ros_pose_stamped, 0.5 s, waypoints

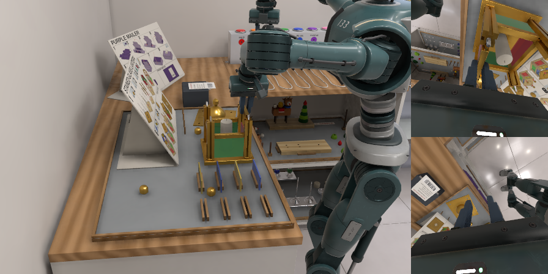R 382 -326 285, 0 0 -100, -100 1 0, 32. L 378 78 168, 12 -32 -94, 94 34 0, 11. Base. Camera 206 1215 665, 23 -86 -46, -97 -25 -1
right_pose: {position: {x: 0.3821, y: -0.3257, z: 0.2846}, orientation: {x: -0.705, y: 0.709, z: 0.001, w: 0.001}}
right_gripper: {position: 0.0317}
left_pose: {position: {x: 0.3785, y: 0.0780, z: 0.1678}, orientation: {x: 0.564, y: 0.808, z: -0.098, w: 0.141}}
left_gripper: {position: 0.0107}
base: {forward: 0.0000, left: 0.0000, turn_left: 0.000}

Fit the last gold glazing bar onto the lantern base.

right_pose: {position: {x: 0.3809, y: -0.3261, z: 0.2836}, orientation: {x: -0.708, y: 0.706, z: -0.002, w: 0.001}}
left_pose: {position: {x: 0.3785, y: 0.0780, z: 0.1258}, orientation: {x: 0.564, y: 0.808, z: -0.098, w: 0.141}}
left_gripper: {position: 0.0000}
